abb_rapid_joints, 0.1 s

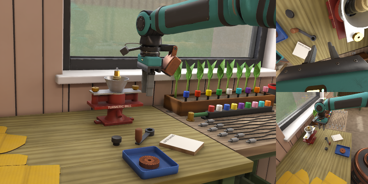R joints -14 11 88 0 80 106, 753 168 140, 0 0 -100, 100 -4 0, 39. Camera -184 551 372, 91 -34 -23, -34 -94 7
MoveAbsJ [-13.7,11.3,88.4,-0.2,80.2,105.9], vmax, fine, tool0;
g_MoveTo 39.0;

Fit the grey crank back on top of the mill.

MoveAbsJ [-14.5,7.9,97.3,-0.3,74.6,82.3], vmax, fine, tool0;
